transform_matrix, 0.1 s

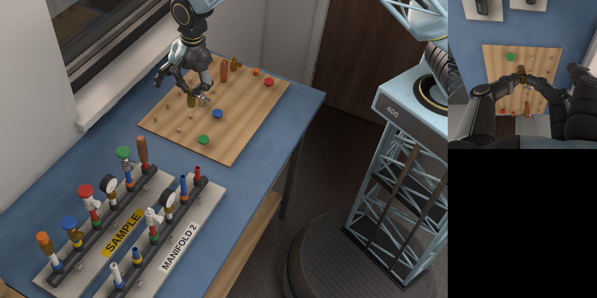R 480 -521 233, 2 -5 -100, 42 -91 6, 7, tips 0 -16 175, 30 95 176, 0 15 177, -30 97 176. Base. Camera 1024 362 1154, -40 -52 -75, -81 59 2
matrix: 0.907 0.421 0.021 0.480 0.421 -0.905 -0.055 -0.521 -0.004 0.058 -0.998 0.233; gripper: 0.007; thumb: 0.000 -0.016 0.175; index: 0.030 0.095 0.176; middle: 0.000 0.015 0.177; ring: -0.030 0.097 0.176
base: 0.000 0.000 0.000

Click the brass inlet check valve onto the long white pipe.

matrix: 0.906 0.422 0.022 0.521 0.422 -0.905 -0.051 -0.488 -0.002 0.056 -0.998 0.239; gripper: 0.000; thumb: 0.000 0.010 0.161; index: 0.030 0.096 0.175; middle: 0.000 -0.027 0.152
